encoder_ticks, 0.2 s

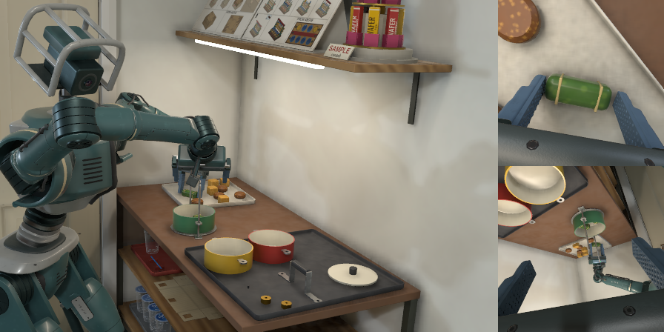R joints -51 146 60 102 -17 55 111, 399 -10 290, -22 68 -70, -95 -30 0, 110. L joints 71 111 -101 75 -68 75 -149, 151 672 22, -6 -20 -98, -95 30 0, 77. Torso joints 368. Base. Camera 842 -1462 725, -21 94 -26, 97 23 5
1463,3708,2734,3203,1851,2678,3310,110,2858,3306,904,2906,1269,2899,355,77,368,0,0,2048

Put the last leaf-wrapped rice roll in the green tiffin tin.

1463,3708,2734,3203,1851,2678,3311,110,2858,3305,904,2905,1270,2899,354,74,368,0,0,2048
